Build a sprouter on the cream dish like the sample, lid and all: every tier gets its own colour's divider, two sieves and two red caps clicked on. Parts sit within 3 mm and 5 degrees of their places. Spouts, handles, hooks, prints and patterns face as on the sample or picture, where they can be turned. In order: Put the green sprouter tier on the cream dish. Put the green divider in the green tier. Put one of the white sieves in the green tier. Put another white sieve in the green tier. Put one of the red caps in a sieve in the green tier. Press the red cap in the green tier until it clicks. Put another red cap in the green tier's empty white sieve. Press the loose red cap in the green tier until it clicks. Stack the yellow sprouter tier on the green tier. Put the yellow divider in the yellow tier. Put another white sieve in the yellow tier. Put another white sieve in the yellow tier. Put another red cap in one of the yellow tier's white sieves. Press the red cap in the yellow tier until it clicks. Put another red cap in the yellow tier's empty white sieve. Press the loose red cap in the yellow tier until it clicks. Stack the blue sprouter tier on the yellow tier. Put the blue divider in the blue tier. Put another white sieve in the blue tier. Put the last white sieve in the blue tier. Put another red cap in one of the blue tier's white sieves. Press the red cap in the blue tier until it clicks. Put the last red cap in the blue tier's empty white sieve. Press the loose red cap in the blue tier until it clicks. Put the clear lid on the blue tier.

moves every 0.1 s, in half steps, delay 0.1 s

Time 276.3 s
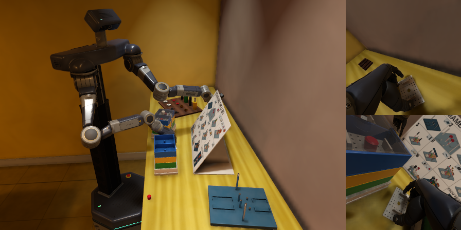C527 R488690531500600500596500528041t515508624i515584625m506543574r490540566l478539560e398642479 L577685616520597487445500416046t515495624i515411626m506457574r490460566l478460559e477624577

Rt500504500i500495500
Rt500504500i500495500
Rt500504500i500495500
Rt500501500i500498500
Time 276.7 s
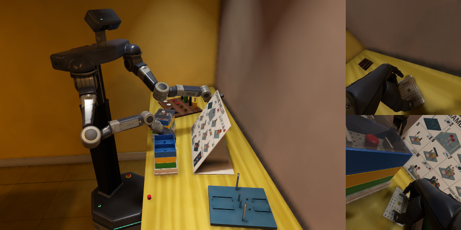C527 R488691531500600500596500528035t515511625i515578625m506543574r490540566l478539560e398642479 L577685616520597487445500416046t515495624i515411626m506457574r490460566l478460559e477624577

Rt500505500i500494500m500500499r500500499l501500499
Rt501510499i501490499m500500497r500500497l501500497
Rt501512499i501489499
Rt501514498i501488498m500500497r500500497
Rt500513499m500500497r500500497l501501497
R498496500i501487498m500500497
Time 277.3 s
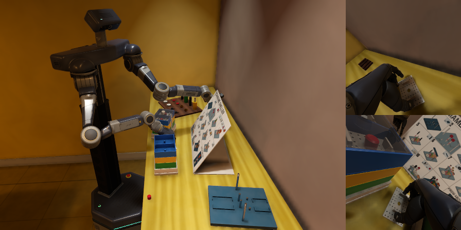C527 R488691531500600500596500528033t515512624i515577625m506544571r490540563l479539557e398642479 L577685616520597487445500416046t515495624i515411626m506457574r490460566l478460559e477624577

R498480500m500500497r500500497
R500458500m500500497r500501497l500500498
R500430502e521470480
R498406502m500500497r500501497l500500498e526460475
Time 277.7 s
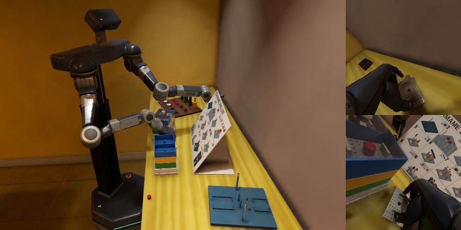C527 R488686530500600500596500528033t515512624i515577625m506544567r490540560l479540554e399640478 L577685616520597487445500416046t515495624i515411626m506457574r490460566l478460559e477624577

R497396495e526456475
R497396487500502500500e524452474
R496400472500504500500m500501498r500501499l500501499e516450473
R495406458502506500500e506452475
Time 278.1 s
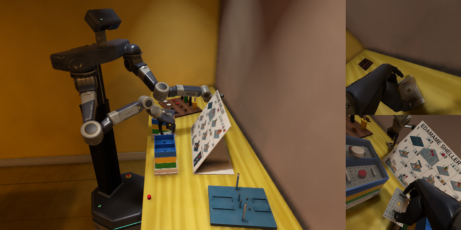C527 R488662528501600500596500527033t515512624i515577625m506544565r490541557l479540552e404628471 L577685616520597487445500416046t515495624i515411626m506457574r490460566l478460559e477624577

R495420438502508500500
R496436425500510500500r499501499l500501499
R496456423500510500500
R495474427500510502500
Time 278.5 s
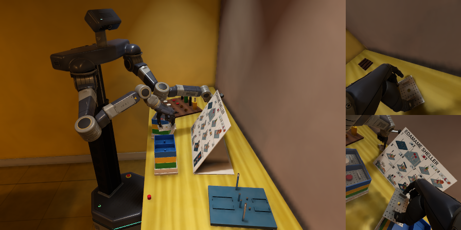C527 R487646514501600500598499521034t515512624i515577625m506545563r490542556l478541551e400621466 L577685616520597487445500416046t515495624i515411626m506457574r490460566l478460559e477624577

R493486427500510502500
R494492423500510500500e467492491
R494500413498510500500e465494492
R493512408498512500500e466504497
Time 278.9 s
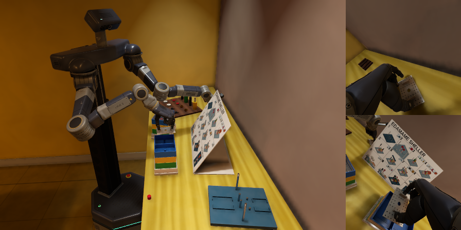C527 R486643497500600501599500514034t515512624i515577625m506545563r490543556l478542551e393620464 L577685616520597487445500416046t515495624i515411626m506457574r490460566l478460559e477624577

R495532427500510500500e472518504
R498546454500506500500e480524508
R498542481
R498528498
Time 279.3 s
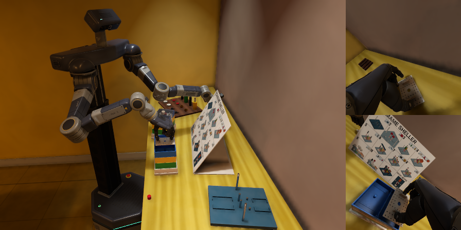C527 R486651482500600501600500507034t515512624i515577625m506545563r490543556l478542551e387624465 L577685616520597487445500416046t515495624i515411626m506457574r490460566l478460559e477624577

hold
R497502503
hold
hold
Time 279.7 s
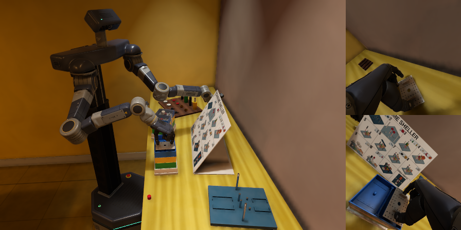C527 R486653482500600500600500507034t515512624i515577625m506545563r490543556l478542551e387625465 L577685616520597487445500416046t515495624i515411626m506457574r490460566l478460559e477624577

R500498502
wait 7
R499498504
hold
hold
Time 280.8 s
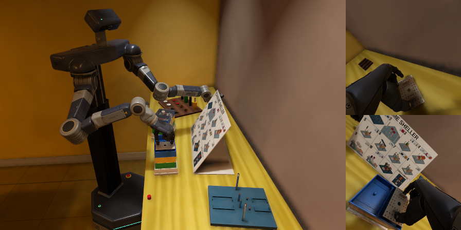C527 R486653483500600500600500507034t515512624i515577625m506545563r490543556l478542551e387625465 L577685616520597487445500416046t515495624i515411626m506457574r490460566l478460559e477624577

hold
R498504500502502500500
R498512500
R498520500
R500526502
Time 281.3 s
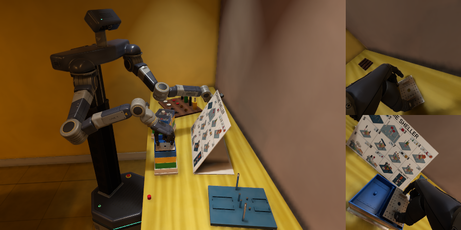C527 R486655482500600501600500507034t515512624i515577625m506545563r490543556l478542551e387626466 L577685616520597487445500416046t515495624i515411626m506457574r490460566l478460559e477624577

R500528502
R498526502
R498520502
R500514502
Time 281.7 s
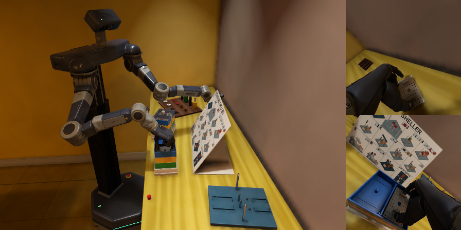C527 R486662482499600501600501506034t515512624i515577625m506545563r490543556l478542551e386630468 L577685616520597487445500416046t515495624i515411626m506457574r490460566l478460559e477624577

R500506502
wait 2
Rt500506500i501494500
R498500502t500499500i500499500
Rt500498500i500501500
Rt500497500i500503500
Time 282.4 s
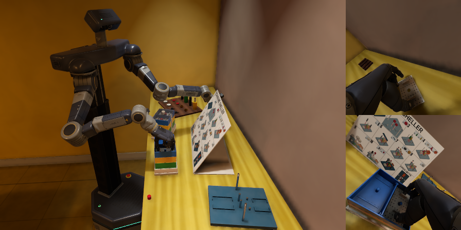C527 R486663482500600501600500506036t515510625i515578626m506545563r490543556l478542551e386630468 L577685616520597487445500416046t515495624i515411626m506457574r490460566l478460559e477624577

Rt500497500i500504500
R500500502
Rt501500500i500504500m500499502r500499502l500499501
Rt500501500i500505500
L500500502
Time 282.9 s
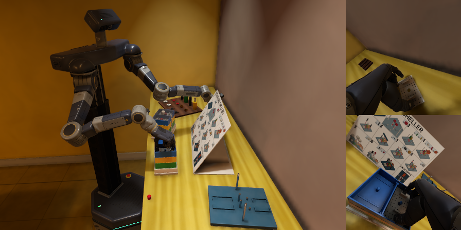C527 R486663482499600501600500507040t515508625i515582626m506544564r490542557l478541551e386631468 L577685616520597487445500416046t515495624i515411626m506457574r490460566l478460559e477624577

Ri500504500m500500501l501500501 L500510502500498500500
L500520502
Ri500504499 L500522502
Ri500504499 L500520502498498498500t500495500i500502499
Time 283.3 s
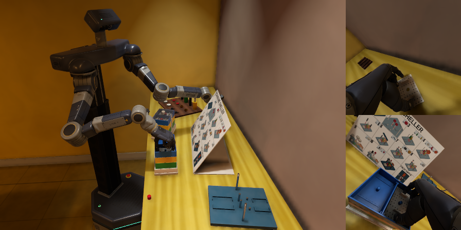C527 R486663482499600501600501506039t515509625i515582626m506544565r490542558l478541552e386631468 L577689616520597487446500416046t515495624i515411626m506457574r490460566l478460559e477626579

Ri500505499 L499514504t500494500i500503499
L498508502500500500500t500494500i500504499
Lt500495500i500506500
Ri499506500 Lt500495500i500507500
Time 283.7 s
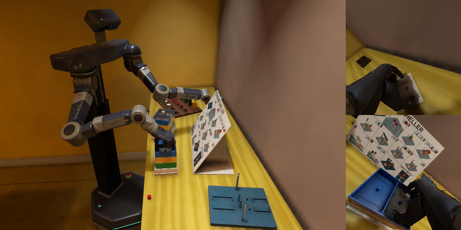C527 R486663482499600501600501506039t515509625i515582625m506544565r490542558l478541552e386631468 L577691616521597487446500416039t515490624i515415625m506457574r490460566l478460559e477628579

hold
Ri499507500 Lt500497500i500505500
Lt500498500i500503500
Lt500493500i500507500m500500498r500500498l501500499
Lt501489499i501511499m500500497r500500497l501500497
Lm500500497
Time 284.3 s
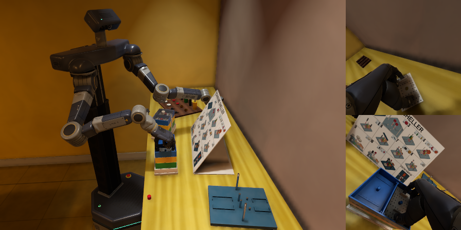C527 R486663482499600501600501507039t515509625i515583625m506544565r490542558l478541552e386631468 L577691616521597487446500416033t515487624i515421625m506456572r490460565l479460558e477628579

Lt501487499i501512499m500500497r500500497
Rt501499499i500506499 Lm500500497r500500497l501499498
Lm500500497l501499498
Lm500500497r500500497l500499498
Rt500497500 L500500502
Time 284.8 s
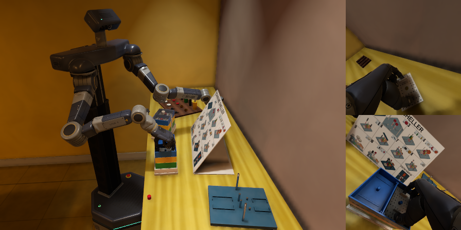C527 R486663482499600501600501507038t515510624i515583625m506544565r490542558l478541552e386631468 L577691616521597487446500416032t515486625i515421625m506456568r490460561l479459554e477628579

L499502504m500500497r500499497l500500498
Ri500507500 L499502504
Lm500500497r500499497l500499498
Ri500508500
Rt500497500
R502490502 L500490502m500499499r500499499l500500499
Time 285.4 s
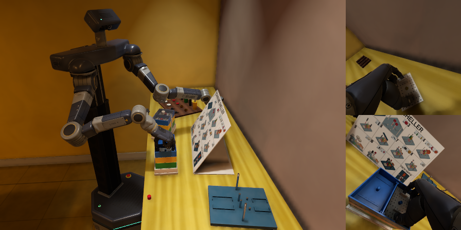C527 R486663482499600501600501506039t515510624i515584626m506544565r490542558l478541552e386631468 L577691616521597487446500416032t515486625i515421625m506456564r490459557l478458552e477628579

R502476502t499496501i499507499e504484491 L500470502e504480491
R500460500500502498500e505476487 L500440502e504466480
R495452495t499500500i499504499 L498410502e503456476
R487456477500506498500t500510500i500493500m500500509r500499508l501498507 L494394499e502450474
